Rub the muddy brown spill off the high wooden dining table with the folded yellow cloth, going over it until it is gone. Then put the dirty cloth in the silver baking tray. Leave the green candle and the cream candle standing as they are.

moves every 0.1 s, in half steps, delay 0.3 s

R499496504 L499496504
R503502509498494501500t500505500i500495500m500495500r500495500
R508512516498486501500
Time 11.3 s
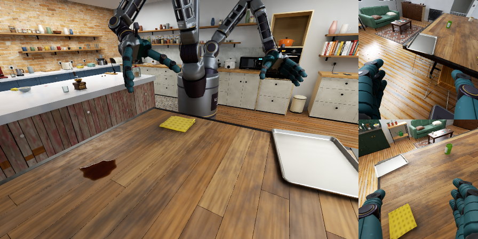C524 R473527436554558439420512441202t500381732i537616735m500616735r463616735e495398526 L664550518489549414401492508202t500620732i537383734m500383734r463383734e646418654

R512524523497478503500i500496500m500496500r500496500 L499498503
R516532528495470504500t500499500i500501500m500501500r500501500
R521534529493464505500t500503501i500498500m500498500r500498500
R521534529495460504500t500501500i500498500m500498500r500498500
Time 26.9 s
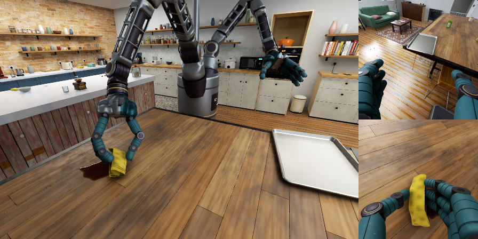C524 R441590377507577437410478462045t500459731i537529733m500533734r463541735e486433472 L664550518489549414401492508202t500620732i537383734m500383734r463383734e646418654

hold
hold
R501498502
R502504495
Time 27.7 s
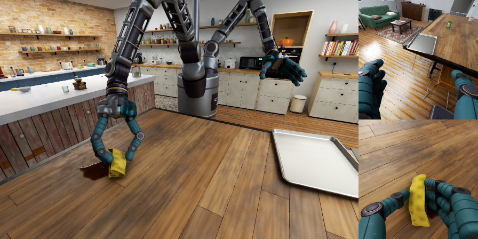C524 R441591376508577437410478462045t500459731i537529733m500533734r463541735e486434471 L664550518489549414401492508202t500620732i537383734m500383734r463383734e646418654

R508518480
R486512477t500513497m500491498r500484496
R457506479i500494498r500485497
R419506481
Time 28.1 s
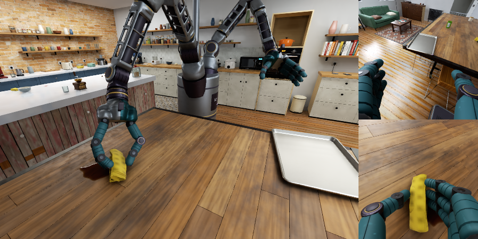C524 R442594372508576435410478463044t500461729i537531734m500534734r463541735e486438468 L664550518489549414401492508202t500620732i537383734m500383734r463383734e646418654

R394506486500500500500
R380506489
R378506491
R386506489
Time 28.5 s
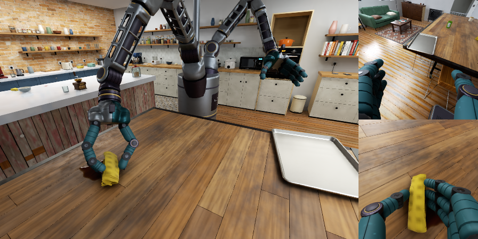C524 R431593367510576436410479461045t500459730i537529733m500532734r463537735e482443465 L664550518489549414401492508202t500620732i537383734m500383734r463383734e646418654

R389504490
R399504490
R420504494
R470504506
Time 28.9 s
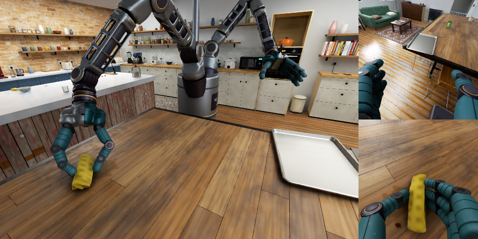C524 R409593365511577437410480461045t500459731i537529733m500532734r463538735e472454462 L664550518489549414401492508202t500620732i537383734m500383734r463383734e646417654

R524504519
R572504532
R601504541t500513497r500483496
R612504542
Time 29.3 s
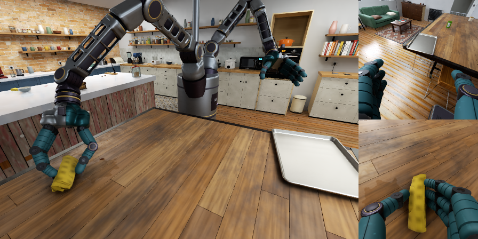C524 R401593364510576436410479461045t500460730i537530733m500533734r463541736e469457462 L663550518489549414401492508202t500620732i537383734m500383734r463383734e646418654

R610504542
R609504540 L497496503
R607506541
R595506537
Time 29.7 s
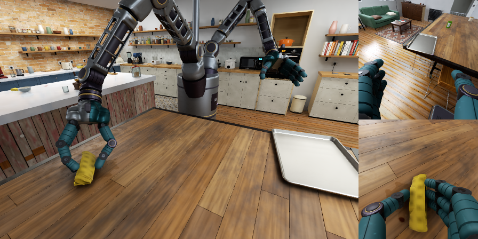C524 R420593372507575434410476464044t500460731i537531733m500533734r463541736e477444466 L664550518489549414401492508202t500620732i537383734m500383734r463383734e646418654

R576506531
R529506517
R475506502
R426506494 L499496503
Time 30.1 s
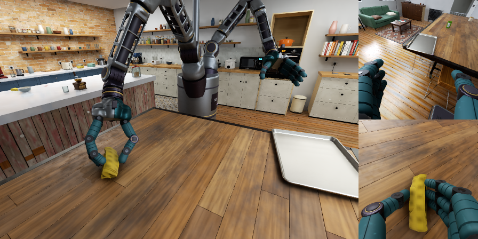C524 R437593378507575434410476464044t500460731i537531733m500533734r463541736e484436470 L664550518489549414401492508202t500620732i537383734m500383734r463383734e646418654

R395504490
R384504489
R380506491t500515496r500487497
R384506489 L499498503
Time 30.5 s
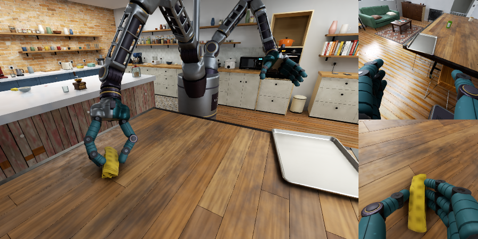C524 R431593377509576436410479462044t500459731i537529733m500531734r463538735e481438469 L664550518489549414401492508202t500620732i537383734m500383734r463383734e646417654

R390504487
R401504490
R420504494
R472504505
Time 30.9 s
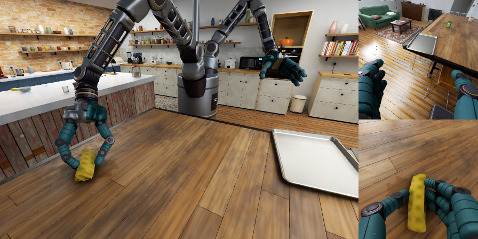C524 R406593373511577437410480461044t500458731i537529733m500531734r463538735e470452465 L664550518489549414401492508202t500620732i537383734m500383734r463383734e646418654

R526504519
R572504532
R600504539r500484496
R612502542
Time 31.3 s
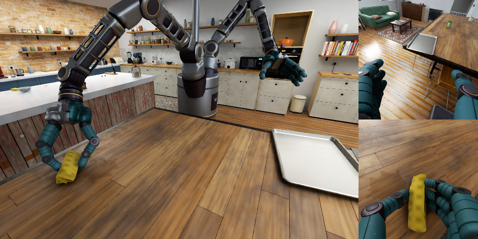C524 R397593373511576436410480461044t500459731i537530733m500531734r463539736e466457464 L664550518489549414401492508202t500620732i537383734m500383734r463383734e646418654

R612504542t500513496r500482495
R609504540 L497496503
R605504540
R593506537
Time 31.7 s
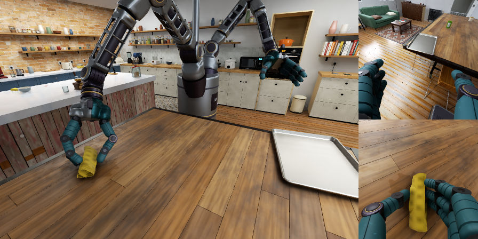C524 R418593381507575435410477463042t500460731i537530733m500531734r463541736e475442469 L664550518489549414401492508202t500620732i537383734m500383734r463383734e646418654

R578506534
R537504538
R491504548
R452504563 L499496503
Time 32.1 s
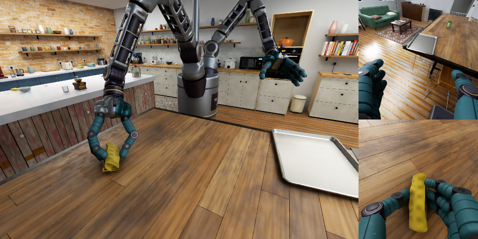C524 R435593387506575435410476464042t500460730i537530733m500531734r463541736e482434473 L664550518489549414401492508202t500620732i537383734m500383734r463383734e646418654

R431504577
R423504584
R423504584
R433504574
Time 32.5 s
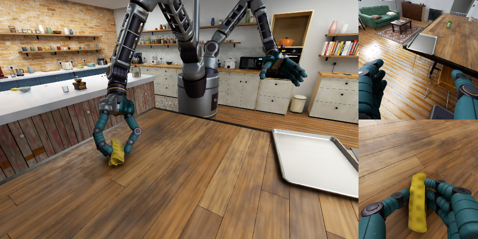C524 R430594397508576435410478463042t500460731i537530733m500530734r463540735e478434474 L664550518489549414401492508202t500620732i537383734m500383734r463383734e646418654

R446504563502500499500 L501498504
R468504541
R482504521
L499496503
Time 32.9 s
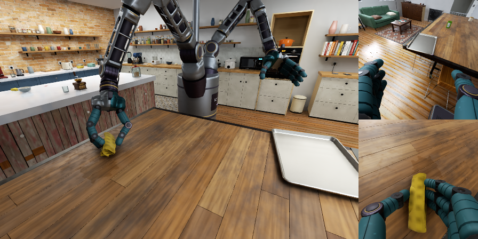C524 R418593411509576435410478462042t500459731i537530733m500530734r463540735e472436476 L664550518489549414401492508202t500620732i537383734m500383734r463383734e646418654

hold
R496504508
R501488504
R510472503
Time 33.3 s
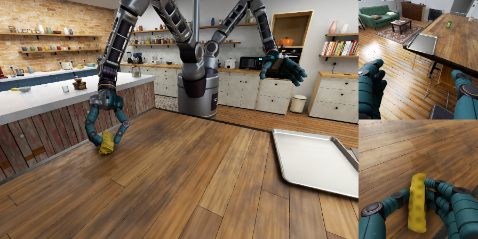C524 R416594412509576435410478462042t500459731i537529733m500530734r463539735e471437476 L664550518489549414401492508202t500620732i537383734m500383734r463383734e646418653

R526450502i500497499m500496498
R550430498
R573422492
R593430487502496499500 L501498504
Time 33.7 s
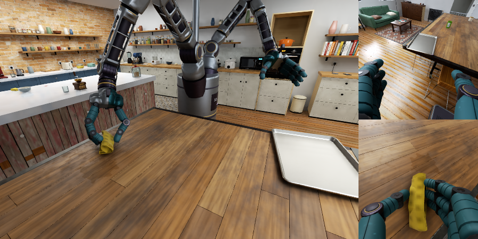C524 R418589412509576436410478462042t500459731i537529733m500529734r463540735e474432479 L664550518489549414401492508202t500620732i537383734m500383734r463383734e646418654

R605448485502492499500
R612468482501490497500
R614482482499488498500
R615492483499488498500 L497496503
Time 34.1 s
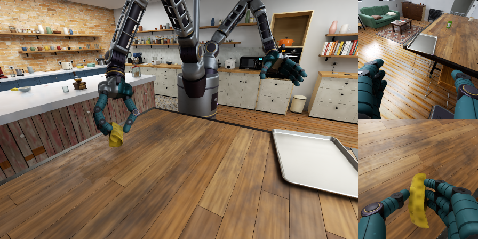C524 R435576410509577436411478461042t500459731i537529733m500530733r463540735e484418490 L664550518489549414401492508202t500620732i537383734m500383734r463383734e646418654

R616494485499488498500
R617496485501488496500
R617494485501486496500
R615494483499486498500
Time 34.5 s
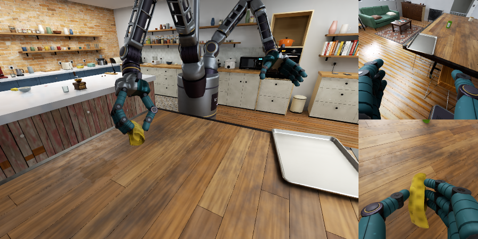C524 R459575406513577437413478455042t500459731i537529733m500530733r463540735e490412496 L664550518489549414401492508202t500620732i537383734m500383734r463383734e646418653

R616496485499486498500
R616496485499486498500
R617496485499486498500
R615494483499486498500
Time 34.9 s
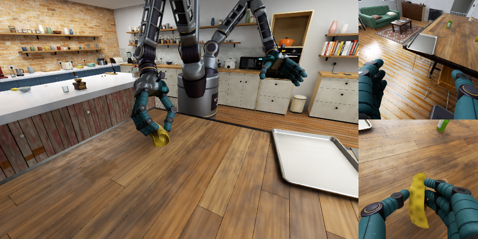C524 R483575402519577439417479448042t500459731i537529733m500530733r463540735e494409498 L664550518489549414401492508202t500620732i537383734m500383734r463383734e646418654

R617496485499484498500
R616496485499484498500t500515496i500498500m500497499r500482495
R616496485499486498500
R615494483499486498500
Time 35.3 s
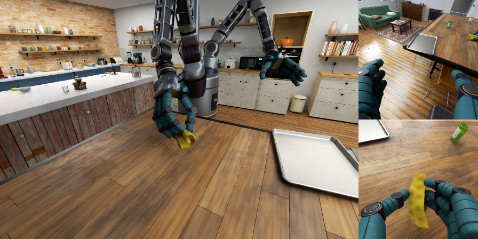C524 R507575398525577441422479441042t500459731i537529733m500530733r463540735e498409498 L664550518489549414401492508202t500620732i537383734m500383734r463383734e646417654

R616494485499486498500
R616496485499486498500e519510476
R616496485499486498500e521512474
R613496484499486498500e524514473
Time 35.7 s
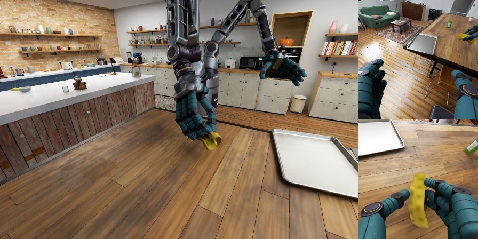C524 R530575394530577444428479433043t500459731i537529733m500530734r463540735e502409495 L664550518489549414401492508202t500620732i537383734m500383734r463383734e646417654

R616494485499486498500e530514471
R616494485499486498500e534516469
R616494485497486499500e538516468
R616494485497486499500e541518467
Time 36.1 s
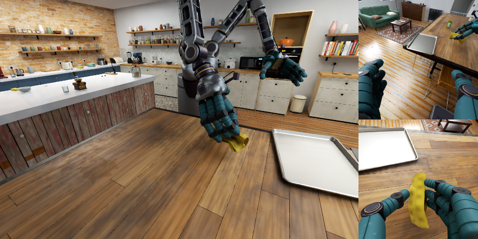C524 R551575391535577447434480428043t500459731i537529733m500530734r463540735e505411491 L664550518489549414401492508202t500620732i537383734m500383734r463383734e646417654

R615494483497488499500e546520467
R613494484499488498500e548522468
R613496484499488498500e552524467
R613496484497490499500e557526468
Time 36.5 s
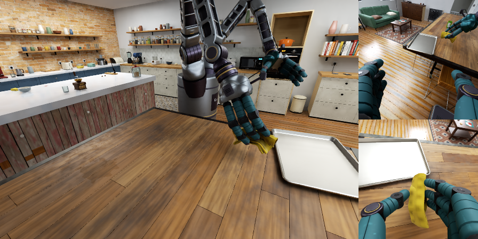C524 R578575387540577451442480421043t500459731i537529733m500530734r463540735e515415484 L664550518489549414401492508202t500620732i537383734m500383734r463383734e646417654

R615502483497490499500e562530466
R613510484497492499500e569534466
R609518484497492499500e574538464
R599528487497494499500e581540466
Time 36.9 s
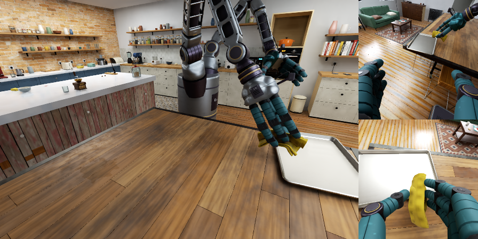C524 R602576383544577454448480417043t500459731i537529733m500530734r463540735e525420478 L664550518489549414401492508202t500620732i537383734m500383734r463383734e645417654

R583530490e579540472
R559530494497498499500e573534483
R535520496e557524493
Re535512498
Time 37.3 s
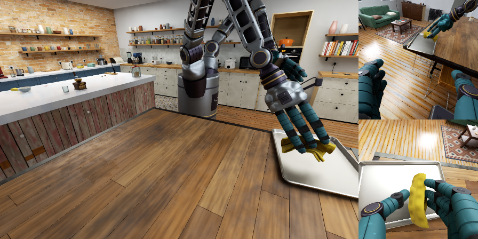C524 R623582380546578456452481415043t500459731i537529733m500530734r463540735e538427471 L664550518489549414401492508202t500620732i537383734m500383734r463383734e646417654

hold
hold
hold
R499508503
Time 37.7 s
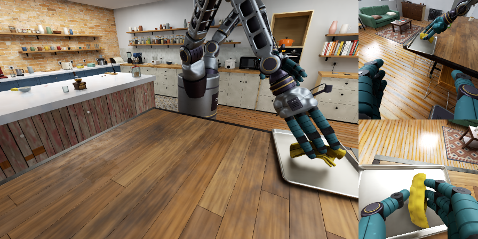C524 R628585379546577456452480415043t500459731i537529733m500530734r463540735e544430471 L664550518489549414401492508202t500620732i537383734m500383734r463383734e645417654

R499518503498500501500
R499524503
R499522503e532518493
R497518503498502501500e530516494
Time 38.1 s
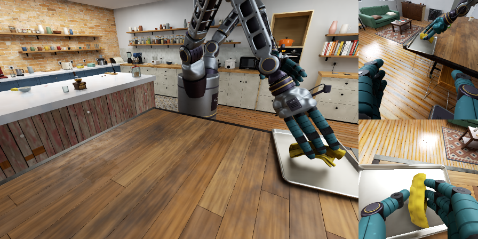C524 R628587379546577456452480415043t500459731i537529733m500530734r463540735e546431470 L664550518489549414401492508202t500620732i537383734m500383734r463383734e645417654

R499512504e523514494
R499506504e518510496
R499500503498500501500e512508498
hold
